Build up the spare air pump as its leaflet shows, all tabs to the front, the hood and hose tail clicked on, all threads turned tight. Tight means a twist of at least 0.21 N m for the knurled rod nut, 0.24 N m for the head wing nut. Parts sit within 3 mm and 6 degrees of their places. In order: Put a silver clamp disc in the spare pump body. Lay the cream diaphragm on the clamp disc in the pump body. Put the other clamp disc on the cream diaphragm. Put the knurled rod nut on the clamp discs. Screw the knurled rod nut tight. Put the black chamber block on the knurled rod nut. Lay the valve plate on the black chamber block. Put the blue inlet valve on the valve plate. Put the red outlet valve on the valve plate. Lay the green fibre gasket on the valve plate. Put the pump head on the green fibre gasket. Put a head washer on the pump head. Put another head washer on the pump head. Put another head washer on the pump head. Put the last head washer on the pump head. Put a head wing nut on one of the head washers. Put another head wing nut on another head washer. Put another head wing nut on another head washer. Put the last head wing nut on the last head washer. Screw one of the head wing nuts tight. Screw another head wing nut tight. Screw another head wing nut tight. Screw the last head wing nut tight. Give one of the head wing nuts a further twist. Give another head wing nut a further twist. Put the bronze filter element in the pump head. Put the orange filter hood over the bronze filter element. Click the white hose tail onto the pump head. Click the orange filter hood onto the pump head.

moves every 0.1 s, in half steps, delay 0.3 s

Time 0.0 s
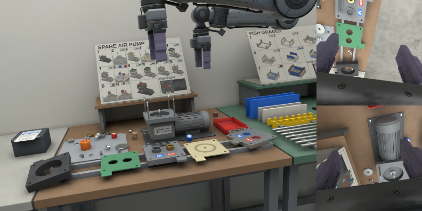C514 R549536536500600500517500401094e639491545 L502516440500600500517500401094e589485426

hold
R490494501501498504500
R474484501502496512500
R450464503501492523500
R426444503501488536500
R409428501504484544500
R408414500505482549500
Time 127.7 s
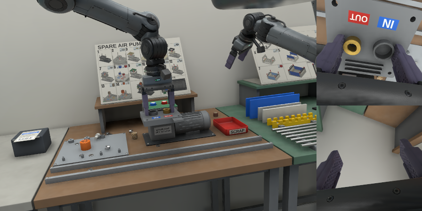C514 R590537559478579557425523438094e640530455 L499561468500600500402500483077e440465435

L497448595e525436557
L498464602
L498488602
L498508596
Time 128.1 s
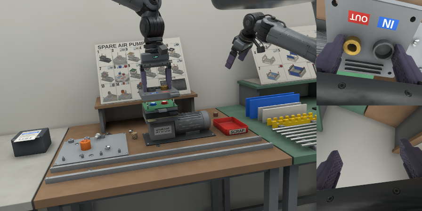C514 R589537559478579557425523438094e640530455 L499545485499600499401499483077e443449446

L498524578
L498530557
L498526528
L498516510
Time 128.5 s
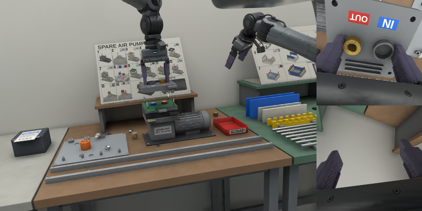C514 R590537559478579557425523438094e640529455 L498544506500600499402500483077e450446459

L500506503
Le501492502
hold
hold
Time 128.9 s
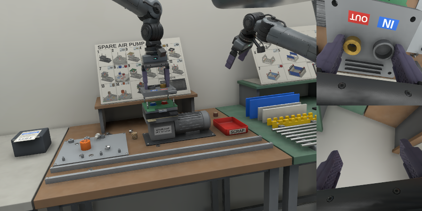C514 R590537559478579557425523438094e640529455 L498550512500600500402499483077e453449464

L497502500
L498510501
L498514501
L498518501
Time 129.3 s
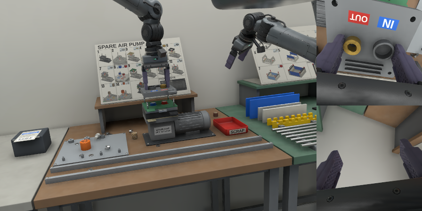C514 R590537559478579557425523438094e640530455 L498550512500600500401500483077e454449464

L497520500
L499520498
L500522500
L500526500
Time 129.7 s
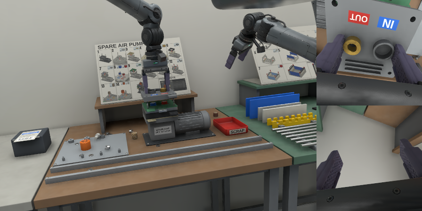C514 R590537559478579557425523438094e640530455 L498555512500600500401499483077e454451464

L500520500
L500510500
L500502503
hold
